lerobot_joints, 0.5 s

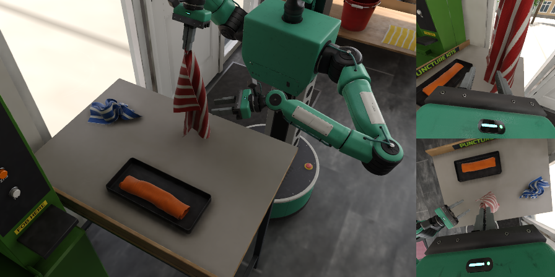R joints 152 35 -114 101 -55 85 52, 509 -149 1260, 33 3 -94, 11 -99 0, 3. L joints 80 43 -76 131 -135 36 39, 510 -29 1059, 46 -85 -27, -89 -45 -10, 47. Torso joints 537. Base. Camera 1279 500 1941, -54 -39 -75, -59 81 0
{"right_j1.pos": 152.3, "right_j2.pos": 34.6, "right_j3.pos": -113.6, "right_j4.pos": 101.0, "right_j5.pos": -55.0, "right_j6.pos": 85.4, "right_j7.pos": 52.3, "right_grip.pos": 3, "left_j1.pos": 80.2, "left_j2.pos": 43.2, "left_j3.pos": -75.6, "left_j4.pos": 131.1, "left_j5.pos": -134.9, "left_j6.pos": 36.1, "left_j7.pos": 39.4, "left_grip.pos": 43, "t1.pos": 536.8, "forward.pos": 0.0, "left.pos": 0.0, "turn_left.pos": 0.0}

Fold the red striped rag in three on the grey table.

{"right_j1.pos": 152.3, "right_j2.pos": 34.6, "right_j3.pos": -113.6, "right_j4.pos": 101.0, "right_j5.pos": -55.0, "right_j6.pos": 85.4, "right_j7.pos": 52.3, "right_grip.pos": 5, "left_j1.pos": 79.6, "left_j2.pos": 39.7, "left_j3.pos": -73.9, "left_j4.pos": 130.6, "left_j5.pos": -138.8, "left_j6.pos": 40.8, "left_j7.pos": 42.5, "left_grip.pos": 43, "t1.pos": 536.8, "forward.pos": 0.0, "left.pos": 0.0, "turn_left.pos": 0.0}
